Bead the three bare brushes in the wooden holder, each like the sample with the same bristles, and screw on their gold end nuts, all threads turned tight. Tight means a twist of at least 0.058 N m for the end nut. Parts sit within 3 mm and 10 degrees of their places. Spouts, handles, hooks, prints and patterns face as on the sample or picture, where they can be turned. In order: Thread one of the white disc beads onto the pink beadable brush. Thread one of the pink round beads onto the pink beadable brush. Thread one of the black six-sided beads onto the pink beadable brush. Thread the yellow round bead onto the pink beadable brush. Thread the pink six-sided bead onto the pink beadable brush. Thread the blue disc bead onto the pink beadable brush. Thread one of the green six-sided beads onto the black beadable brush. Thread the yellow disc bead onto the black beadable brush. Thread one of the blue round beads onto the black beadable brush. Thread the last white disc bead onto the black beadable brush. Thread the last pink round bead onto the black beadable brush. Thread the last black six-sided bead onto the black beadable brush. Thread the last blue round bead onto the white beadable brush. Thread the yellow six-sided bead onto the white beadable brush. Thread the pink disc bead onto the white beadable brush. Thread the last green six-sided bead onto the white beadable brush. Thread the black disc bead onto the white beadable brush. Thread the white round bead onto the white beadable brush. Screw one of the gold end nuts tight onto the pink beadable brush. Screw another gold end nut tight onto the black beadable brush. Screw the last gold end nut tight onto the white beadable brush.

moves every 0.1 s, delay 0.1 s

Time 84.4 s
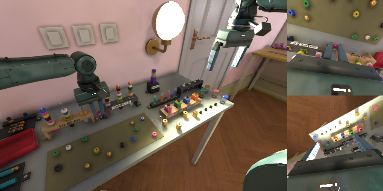C536 R577546357500600500404500472110e605500288 L450586338501600500413500450017e403524281

L461466500
L460467500500499501500e485485484
L460469500e487485484
L459475501
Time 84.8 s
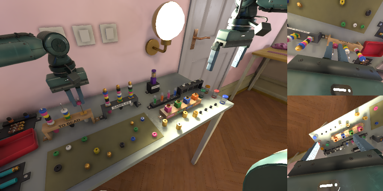C536 R577547357500600500404500472110e605500288 L436574338500600500414500449017e397520276

L460482500
L468490500500499500500
L479496500
L490499500
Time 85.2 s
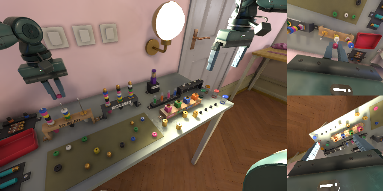C536 R577547357500600500404500472110e605500288 L421568339500600500414500449017e392518270

hold
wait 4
L501501501
hold
hold
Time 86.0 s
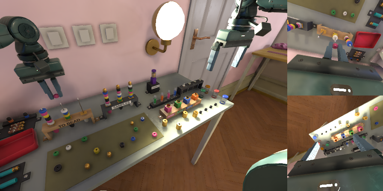C536 R577547357500600500404500472110e605500288 L420567339500600500414500449017e391518270

hold
L500505499
L499511499
L499515500
L499515500
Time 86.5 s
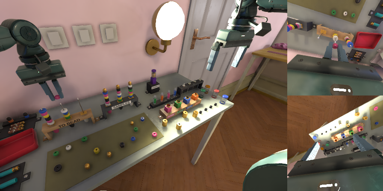C536 R577547357500600500404500472110e604500288 L420570339500600500414500449017e391519270

L500513500
L500512500
L500516500e499504501
L500521500e499505501
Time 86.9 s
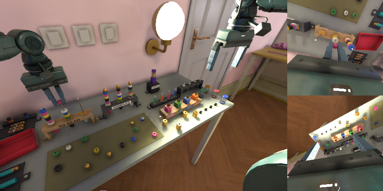C536 R577547357500600500404500472110e605500288 L420576339500600500414500449017e390522270

L500519500
L500514500500500500510
hold
L500502500
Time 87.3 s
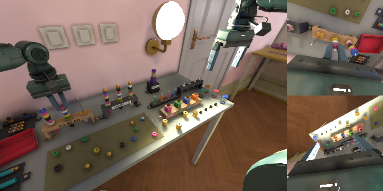C536 R577546357500600500404500472110e605500288 L420583339500600500414500449024e390524270

hold
hold
hold
L504499495
L509498487
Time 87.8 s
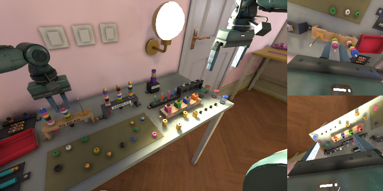C536 R577546357500600500404500472110e604500288 L420583339500600500414500449027e390524270

L518499477
L527501471
L537509475500496500500
L544515482500492500500e509498509
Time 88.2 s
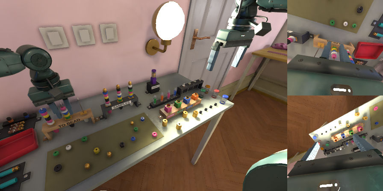C536 R577546357500600500404500472110e605500288 L429583329500600500414500448027e387523267

L548520487500490500500e515500516
L547520489500490500500e519501519
L547521489500490499500e521503520
L548521489499489499500
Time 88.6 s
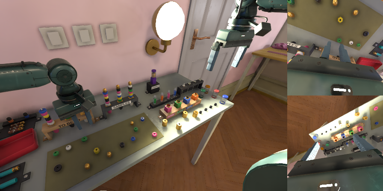C536 R577546357500600500404500472110e605500288 L448591323499600500422500437027e392523272

L548520489500489499500
L547520489500490500500
L545520489500490500500
L541518491500491499500
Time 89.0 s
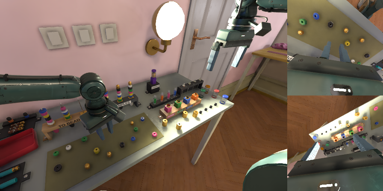C536 R577546357500600500404500472110e605500288 L467600318499600500433499426027e403525281

L531514493500494499500e522503512
L520509496e516501508
L509504498
hold
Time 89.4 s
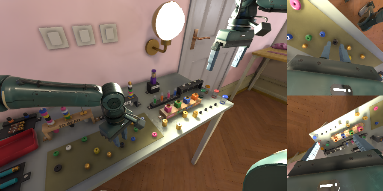C536 R577547357500600500404500472110e604500288 L479605315500600500438500421027e413528287

L500500500
hold
L500501500
L500504500
L500507500500501500500
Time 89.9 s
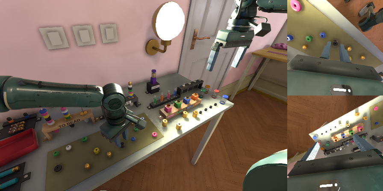C536 R577547357500600500404500472110e605500288 L479605315500600500438500421027e413528287

L500510500
L500511500500501500500
L500510500500501500500
L500508500
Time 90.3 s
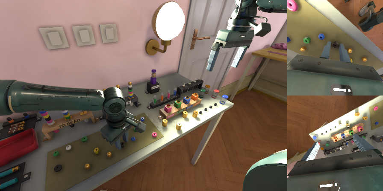C536 R577547357500600500404500472110e605500288 L479609315500600500437500422027e413530287

L500505500
hold
hold
L500500500500500500473
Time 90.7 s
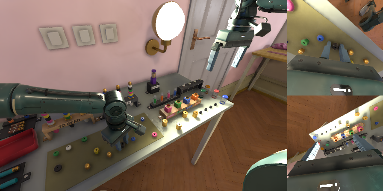C536 R577547357500600500404500472110e605500288 L479611315500600500437500422027e414532288

hold
hold
hold
hold
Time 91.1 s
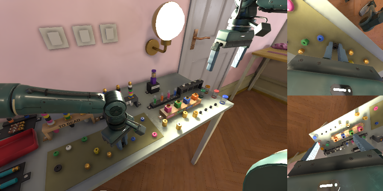C536 R577547357500600500404500472110e605500288 L479611315500600500437500422017e414532288

hold
L500493500
L498484500
L492473503500502500500
L484466506500504500500
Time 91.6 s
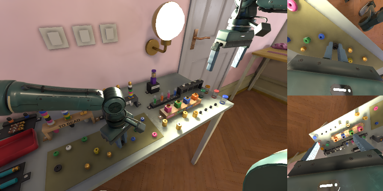C536 R577547357500600500404500472110e605500288 L478607315500600500437500423017e413530287

L472465511500506500500
L463469513500507500500e478485484
L459471515500507500500
L458471516500508501500
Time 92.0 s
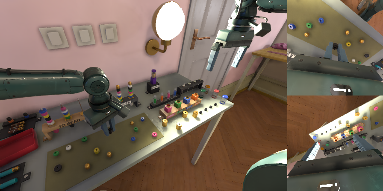C536 R577547357500600500404500472110e605500288 L466593320501600500430501429017e405524282

L458472517500508501500
L457473516500507501500
L457472516500507500500
L458472516500508500500
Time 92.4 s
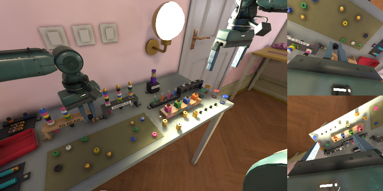C536 R577547357500600500404500472110e605500288 L447580328500600500422500437017e395520274

L459473516500508500500
L458475516500507501500e494492491
L458480516500507501500
L460485515500506501500
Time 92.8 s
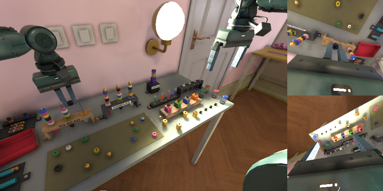C536 R577547357500600500404500472110e605500288 L432571334500600500416500445017e392519271

L469493512500504500500
L480497508
L490500504
hold
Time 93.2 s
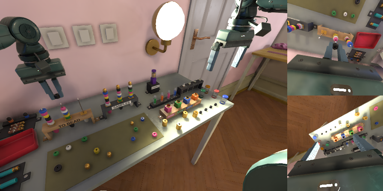C536 R577547357500600500404500472110e605500288 L420568339500600500414500449017e391519270

hold
hold
L500506500
L500512499
L500516499
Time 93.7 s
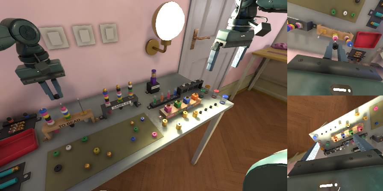C536 R577547357500600500404500472110e605500288 L420569339500600500414500449017e391519270

L500515500
L500515500
L500515500
L500514500
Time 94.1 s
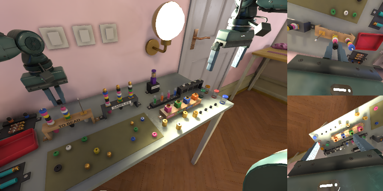C536 R577547357500600500404500472110e605500288 L420576339500600500414500449017e390522270

L500512500500500500510e500502501
L500507500
L501502500
hold
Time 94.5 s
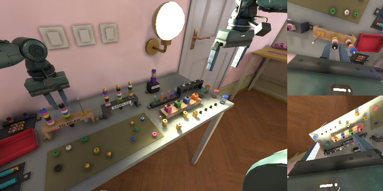C536 R577547357500600500404500472110e605500288 L420580339500600500414500449027e389524270

hold
L500500500
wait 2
L504499493
L511499485
L523500476
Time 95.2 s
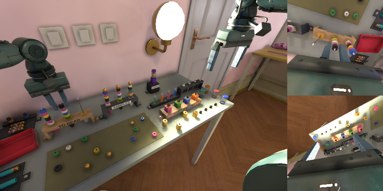C536 R577547357500600500404500472110e605500288 L421580337500600500414500449027e389524270

L534504472
L545512479e506497505
L551518489
L554522495500501500500
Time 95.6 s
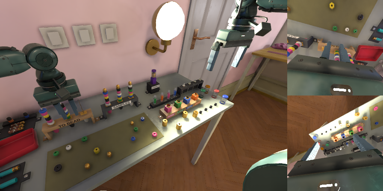C536 R577546357500600500404500472110e604500288 L439584327500600500414500449027e390522270

L555523496
L554523496
L554522496e532506525
L554522496500501500500e535506524
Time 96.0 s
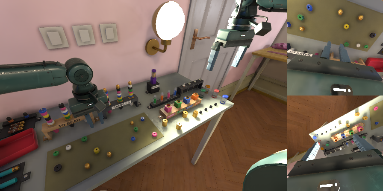C536 R577546357500600500404500472110e604500288 L458592325500600500414500450027e399525278

L554522495e538508523
L552522495500501499500e538511520
L548521496
L537516497
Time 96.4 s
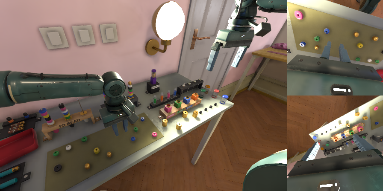C536 R577547357500600500404500472110e605500288 L480601323500600500413500451027e414528287

L524511498
L512505499
hold
hold
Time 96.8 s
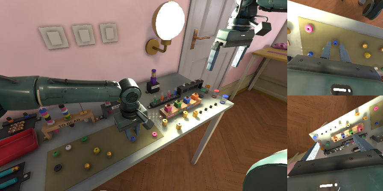C536 R577546357500600500404500472110e604500288 L489605322500600500413500451027e423532291

hold
hold
hold
L499500500
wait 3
L500504500
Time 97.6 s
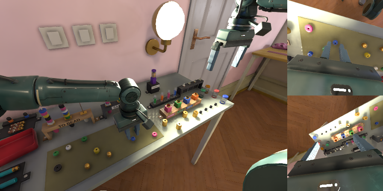C536 R577546357500600500404500472110e604500288 L489605322500600500413500451027e423532291

L500507500
L500510500
L500511500
L500511499
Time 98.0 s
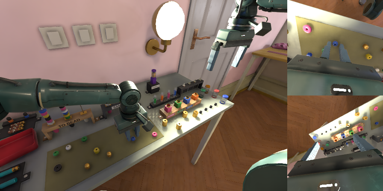C536 R577546357500600500404500472110e604500288 L489608322500600500413500451027e423533291

L500509499
L500505500
hold
hold
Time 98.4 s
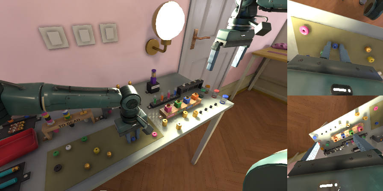C536 R577546357500600500404500472110e604500288 L489611322500600500413500451027e423535291

L500500500500500500473
hold
hold
hold
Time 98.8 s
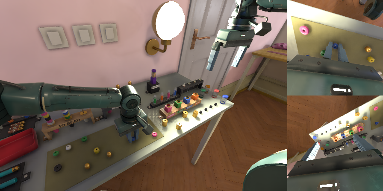C536 R577546357500600500404500472110e604500288 L489611322500600500413500451018e423535291

hold
hold
L500491500
L498481501
L489469505e493481496
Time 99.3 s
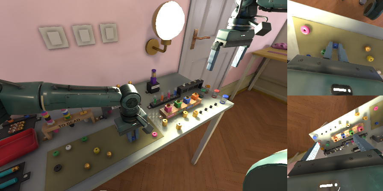C536 R577546357500600500404500472110e604500288 L489609322500600500413500451018e423535291

L479463509
L467462514
L459466516
L454467518499499500500
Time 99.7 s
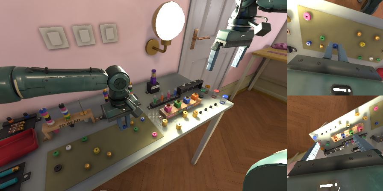C536 R577547357500600500404500472110e605500288 L477593327500600500413501451018e414526287

L454468519
L455469519e483487488
L455468519500499501500
L455468519
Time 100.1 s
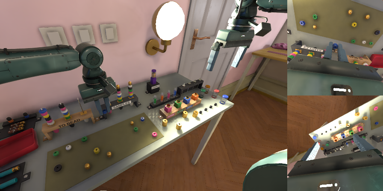C536 R577547357500600500404500472110e605500288 L460581334501600500413500450018e407523283

L455470519
L455475519
L456481518
L465489515
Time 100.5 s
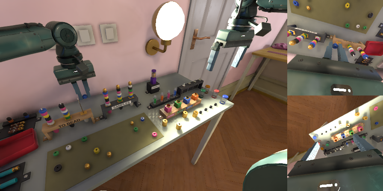C536 R577547357500600500404500472110e605500288 L442569343500600500414500450018e403519279

L477496510
L489500505
L496500502
hold
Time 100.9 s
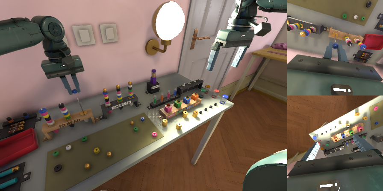C536 R577547357500600500404500472110e605500288 L433568346500600500414500450018e402520279

L500500500500499500500
hold
hold
L500506500
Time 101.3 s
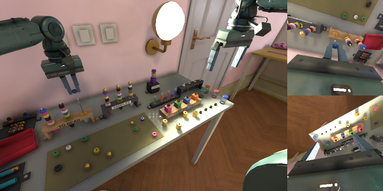C536 R577547357500600500404500472110e605500288 L433568347500600500414500449018e402520279

L500512500e498502499
L500516500
L500515500
L500515500
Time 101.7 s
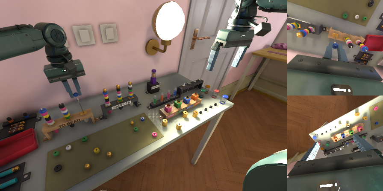C536 R577547357500600500404500472110e605500288 L433572346500600500414500449018e401521279

L500516500
L500523500
L500532500
L500537500
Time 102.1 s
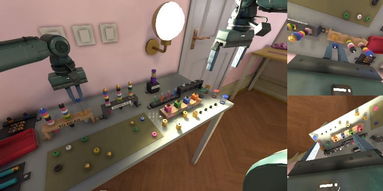C536 R577547357500600500404500472110e605500288 L433583346500600500414500449018e400526279

L500536500e498515502
L500527500e499509501
L500517500500500500510
L500508500
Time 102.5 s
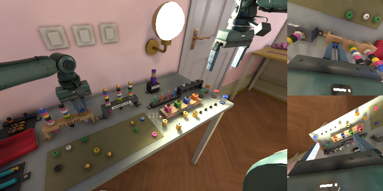C536 R577547357500600500404500472110e605500288 L433594346500600500414500449018e399531280

hold
hold
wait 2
L503497495
L508494487
